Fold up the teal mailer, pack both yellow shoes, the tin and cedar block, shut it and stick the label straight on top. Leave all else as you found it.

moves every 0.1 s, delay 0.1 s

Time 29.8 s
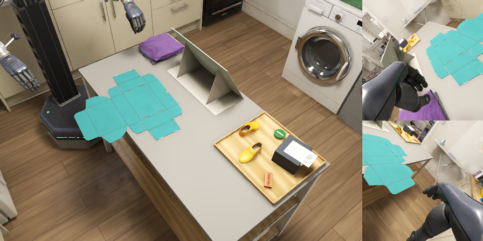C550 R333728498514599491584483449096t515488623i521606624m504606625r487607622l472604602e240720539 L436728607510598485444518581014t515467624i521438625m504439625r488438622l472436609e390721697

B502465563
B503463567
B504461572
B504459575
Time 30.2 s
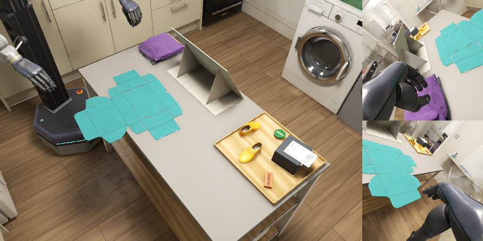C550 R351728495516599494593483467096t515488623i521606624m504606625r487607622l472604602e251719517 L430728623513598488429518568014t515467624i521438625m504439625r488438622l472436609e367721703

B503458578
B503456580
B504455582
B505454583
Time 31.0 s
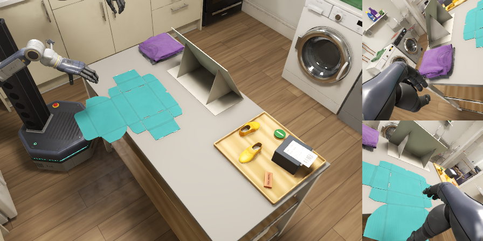C550 R395728505517599503597483515096t515488623i521606624m504606625r487607622l472604602e297719476 L402728655517598496405518526014t515467624i521438625m504439625r488438622l472436609e308721695

B504456582
B504456580
B504457577
B503459574
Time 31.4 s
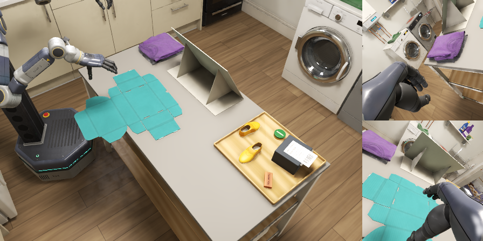C550 R413728518516599507591483539096t515488623i521606624m504606625r487607622l472604602e325719466 L384728665518598500402518502014t515467624i521438625m504439625r488438622l472436609e283721681

B503462571
B503464567
B503466562
B502468558
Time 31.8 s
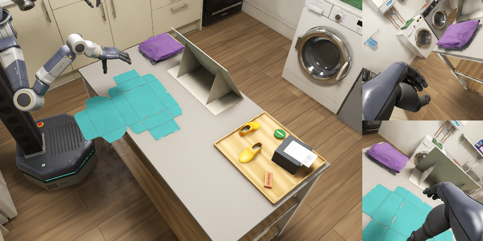C550 R425728532514599510581483556096t515488623i521606624m504606625r487607622l472604602e349719463 L366728670517598503403518481014t515467624i521438625m504439625r488438622l472436609e265721664

B501471553
B501474547
L498499500 B501477541
B501481535
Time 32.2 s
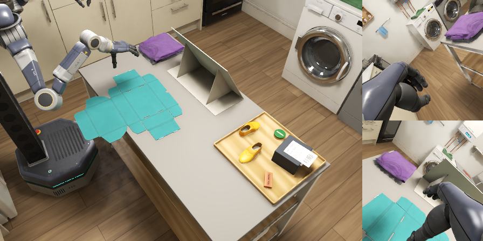C550 R432728543512599512572483568096t515488623i521606624m504606625r487607622l472604602e367719463 L354728671517598506407518467014t515467624i521438625m504439625r488438622l472436609e254721650

B501485529
B501488522
B500491515
B500495509
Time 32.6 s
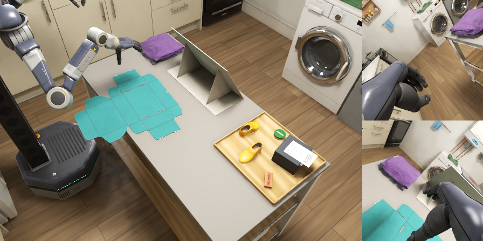C550 R435728549512599512567483573096t515488623i521606624m504606625r487607622l472604602e376719465 L348728671516598507410518461014t515467624i521438625m504439625r488438622l472436609e249721643

B500497503
B498494500
B495486500
B492477500
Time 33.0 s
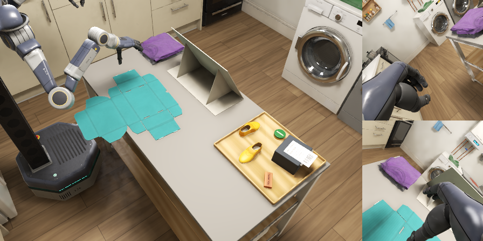C550 R435728547512599512566483573096t515488623i521606624m504606625r487607622l472604602e377720462 L348729669516598507410518460014t515467624i521438625m504439625r488438622l472436609e250721640

B490469500
B487462500
B485455501
B483449501
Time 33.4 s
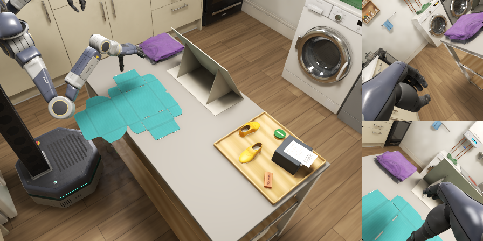C550 R441728530512599513566483573096t515488623i521606624m504606625r487607622l472604602e382720446 L353728652516598507410518460014t515467624i521438625m504439625r488438622l472436609e255721624

B482444501
B480441501
B479437501
B479435501
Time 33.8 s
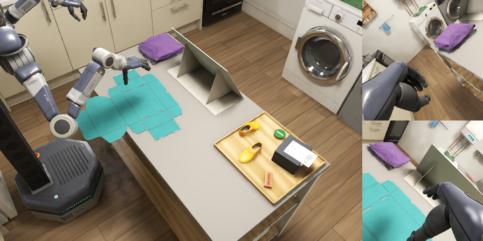C550 R449728505512599513566483573096t515488623i521606624m504606625r487607622l472604602e391720420 L360728626516598507410518460014t515467624i521438625m504439625r488438622l472436609e263721598

B479434501
B478434501
B479435501
B480438501
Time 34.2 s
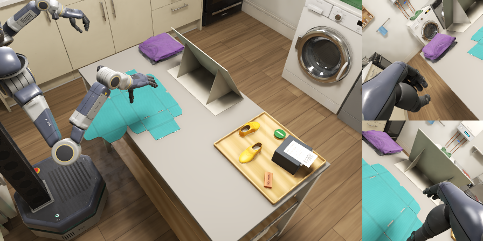C550 R458728476511599513566483573096t515488623i521606624m504606625r487607622l472604602e400720392 L370728597516598507410518460014t515467624i521438625m504439625r488438622l472436609e272721569

B481442501
B482446501
B483451501
B485457501
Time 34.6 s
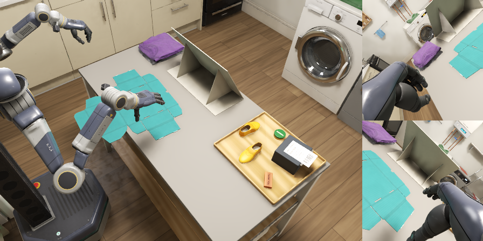C550 R466728452511599513566483574096t515488623i521606624m504606625r487607622l472604602e408719368 L377728573516598508410518459014t515467624i521438625m504439625r488438622l472436609e279721545

B488465500
B491472500
L498501503499500500500 B494480500
B496488501
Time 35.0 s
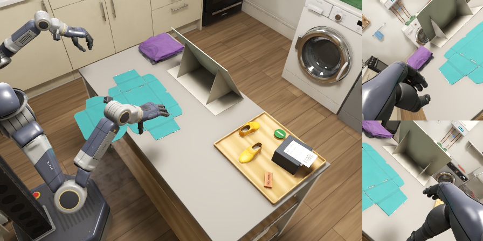C550 R470728440511598513565483574096t515488623i521606624m504606625r487607622l472604602e412719357 L381728561516598508410518459014t515467624i521438625m504439625r488438622l472436609e282721534

hold
hold
L498500500
hold
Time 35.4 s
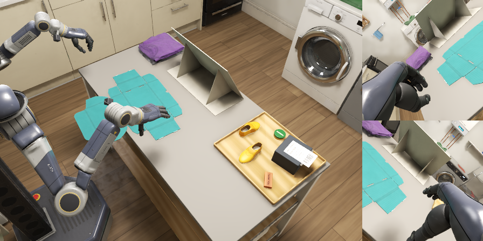C550 R470728439511599513565483574096t515488623i521606624m504606625r487607622l472604602e413719354 L381728560516599507410517459014t515467624i521438625m504439625r488438622l472436609e283721531

hold
hold
Rm500497500
Ri498500500m500480498r500487501l500497502
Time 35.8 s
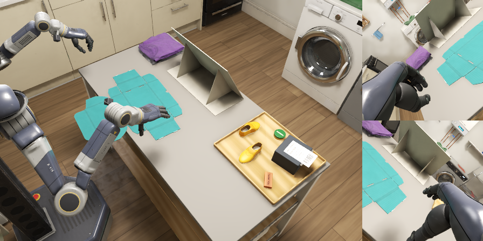C550 R470728439511599513565483574096t515488623i521606624m504606625r487607622l472604602e413720354 L381728560516599507410517459014t515467624i521438625m504439625r488438622l472436609e283721531

Ri496500500m500453483r500460494l502476507
Ri495500500m502444459r502439468l506444494
Rm502460454r503448451l507439465
Ri498500500m502484467r502475452l504461454
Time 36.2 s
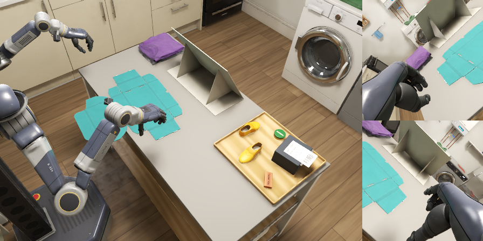C550 R470728439511599513565483574073t515488623i516605624m506547589r489545593l477549597e413720354 L381728560516599507410517459014t515467624i521438625m504439625r488438622l472436609e283721531

Rr501495473l502490464
Rm500499495l500500488
Rt500501500i500498500l501501494
R497503509500495500500t500510501i500490501m500500499 L513506492500504497500
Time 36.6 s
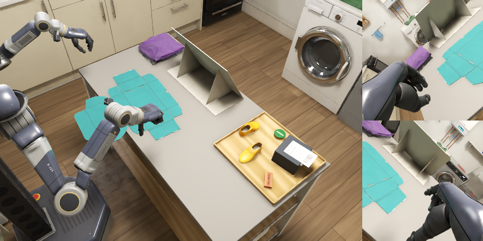C550 R470728439511599513565483574071t515488623i516605624m506544574r490540567l478538562e413720354 L381728560516599507410517459014t515467624i521438625m504439625r488438622l472436609e283721531

R495509521500489500500t500513501i500488501 L532514481501509493500
R494512528499485500500t500514499i499485494 L543519475502511491500
R494513530499484500500t500512493i500486488 L546520474502512491500e519513493
R493512530500484500500t500513486i500487483 L545520474501512491500e519510496
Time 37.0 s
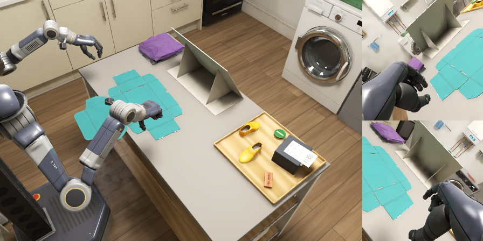C550 R468733450509599513549484586045t515505622i515585619m506544574r490540566l479539559e418719359 L398735551528596505408528474014t515467624i521438625m504439625r488438622l472436609e291727528

R492512530500485500500t501511484i500496492 L544520474501512490500e520509496
R492512530500485500500t500505491i500497494 L544520474501512490500
R493512530500484500500i500499500 L545519474502512490500
R493512529500484500500t499503501i500495499m500500499r500500498l500500499 L546520474501512490500
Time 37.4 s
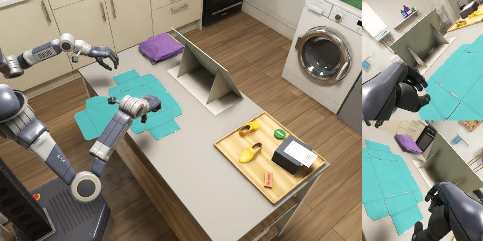C550 R465738464505599514528485595032t516514609i516579609m506544574r490540566l479539559e424718366 L419744540541591501409541491014t515467624i521438625m504439625r488438622l472436609e300730527

R493511529500485500500t500501500i500500499m501500500r500500499l500500501 L545520475501512489500
R493511530500485500500t500503499i500498499m500500499l500500499 L545520475501512489500
R493512530500484500500t501505498i501496498m500500497r500500497l500500498e516492524 L544520475502512490500
R494509523500488500500t501506499i501495499l501500497 L534522481502509492500
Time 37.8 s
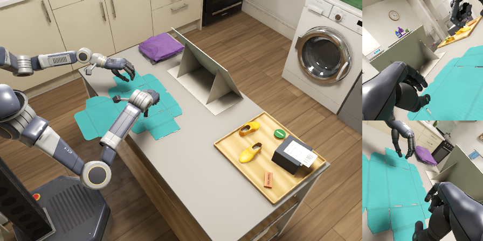C550 R462744477501599514504486599027t516518608i516576608m506544573r490540565l479539558e430715376 L439753528553585493416553509014t515467624i521438625m504439625r488438622l472436609e314728530

R496505512500493500500t500498499i500502500m500500501r500500501l500500501 L520525490501505495500
R497501504r500500502 L508527495500502497500
Rm500500503l500500502 L501528497
Rr500500501 L498520499
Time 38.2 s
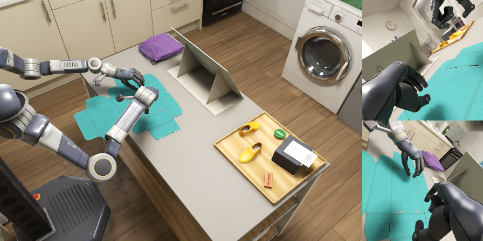C550 R461745480500599514498486599029t516516607i516577608m506544574r490540565l478539559e432715379 L445765525556582491419557513014t515467624i521438625m504439625r488438622l472436609e320733523

Rr500500501 L499508500
hold
L499499500
R499499500
hold
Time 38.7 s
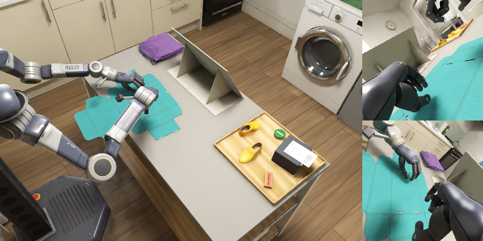C550 R461745480500599514498486599030t516516607i516578608m506544574r490540566l479539559e431715379 L445768526556582491419557513014t515467624i521438625m504439625r488438622l472436609e320734522

hold
R499499500 L499498500
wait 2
R499499500
L499501500
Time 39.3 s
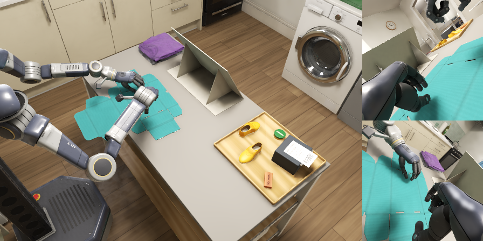C550 R461745481500599514498486599030t516516607i516578608m506544574r490540566l479539559e432715379 L445767526556582491419557513014t515467624i521438625m504439625r488438622l472436609e320733522

L499503500
L499505499
L499505499
L499505499
